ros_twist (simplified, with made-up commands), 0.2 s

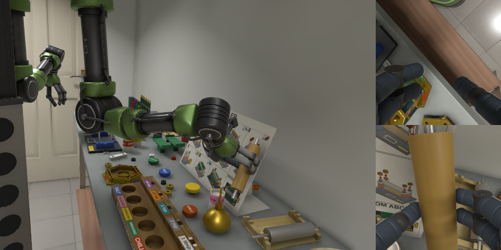R 290 -617 165, 67 -43 -61, -31 -90 29, 30, tips 0 -24 144, 12 23 146, -12 23 146. L 335 412 152, 6 -34 -94, -16 93 -34, 32, tips 0 25 145, 12 -24 147, -12 -24 147. Base. Camera -379 -850 456, 81 53 -26, 57 -82 10

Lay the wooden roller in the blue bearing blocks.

right_twist: {linear: {x: 0.095, y: 0.244, z: -0.019}, angular: {x: -0.86, y: 0.34, z: 1.07}}
right_gripper: {position: 0.015}
right_thumb: {thumb_x: 0.000, thumb_y: 0.000, thumb_z: 0.000}
right_index: {index_x: 0.000, index_y: 0.000, index_z: 0.000}
right_middle: {middle_x: 0.000, middle_y: 0.000, middle_z: 0.000}
left_twist: {linear: {x: 0.000, y: 0.000, z: 0.000}, angular: {x: 0.00, y: 0.00, z: 0.00}}
left_gripper: {position: 0.032}
left_thumb: {thumb_x: 0.000, thumb_y: 0.000, thumb_z: 0.000}
left_index: {index_x: 0.000, index_y: 0.000, index_z: 0.000}
left_middle: {middle_x: 0.000, middle_y: 0.000, middle_z: 0.000}
cmd_vel: {linear: {x: 0.000, y: 0.000}, angular: {z: 0.00}}
